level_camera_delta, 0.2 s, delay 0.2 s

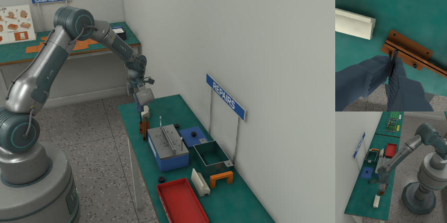R -161 808 1325, 0 100 0, 26 0 -96, 3. Base. Camera 898, -2 53 85, 100 3 0

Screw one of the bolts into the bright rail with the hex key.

R500497499500500500497
